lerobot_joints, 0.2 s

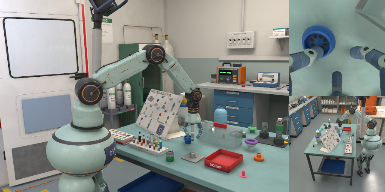R joints -35 55 81 -4 40 69, 468 343 830, -1 0 -100, 86 -51 -1, 47, tips 0 -32 146, 27 16 146, -26 15 146. Torso joints 311. Base. Camera 514 -1104 1342, -22 96 -18, 98 22 -3
{"j1.pos": -35.2, "j2.pos": 54.5, "j3.pos": 81.2, "j4.pos": -4.2, "j5.pos": 40.5, "j6.pos": 68.8, "grip.pos": 33, "thumb_x.pos": 0.0, "thumb_y.pos": -32.0, "thumb_z.pos": 146.4, "index_x.pos": 27.1, "index_y.pos": 15.6, "index_z.pos": 146.2, "middle_x.pos": -26.4, "middle_y.pos": 15.3, "middle_z.pos": 146.2, "t1.pos": 310.8, "forward.pos": 0.0, "left.pos": 0.0, "turn_left.pos": 0.0}

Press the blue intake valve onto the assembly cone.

{"j1.pos": -35.2, "j2.pos": 55.0, "j3.pos": 81.1, "j4.pos": -4.2, "j5.pos": 40.0, "j6.pos": 68.6, "grip.pos": 27, "thumb_x.pos": 0.0, "thumb_y.pos": -27.0, "thumb_z.pos": 146.4, "index_x.pos": 23.1, "index_y.pos": 13.6, "index_z.pos": 146.2, "middle_x.pos": -23.7, "middle_y.pos": 14.0, "middle_z.pos": 146.2, "t1.pos": 310.8, "forward.pos": -0.1, "left.pos": 0.0, "turn_left.pos": 0.0}
